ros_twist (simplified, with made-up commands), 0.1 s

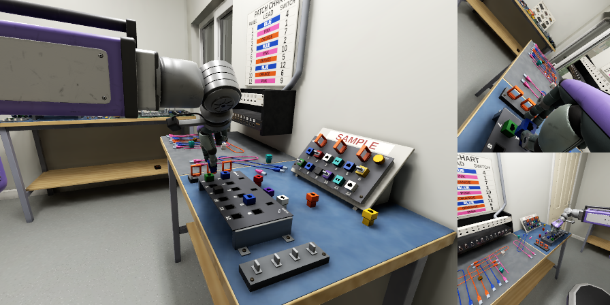R 540 241 106, 17 19 -97, -7 98 18, 14, tips 15 34 121, 24 63 123, 7 62 122, -8 28 64, -17 31 57. Base. Camera 456 -275 285, 23 93 -29, 97 -24 2

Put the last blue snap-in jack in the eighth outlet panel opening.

twist: {linear: {x: 0.008, y: -0.054, z: -0.066}, angular: {x: 0.00, y: -0.09, z: 0.17}}
gripper: {position: 0.000}
thumb: {thumb_x: 0.000, thumb_y: 0.000, thumb_z: 0.000}
index: {index_x: 0.000, index_y: 0.000, index_z: 0.000}
middle: {middle_x: 0.000, middle_y: 0.000, middle_z: 0.000}
ring: {ring_x: 0.000, ring_y: 0.000, ring_z: 0.000}
little: {little_x: 0.000, little_y: 0.000, little_z: 0.000}
cmd_vel: {linear: {x: 0.000, y: 0.000}, angular: {z: 0.00}}
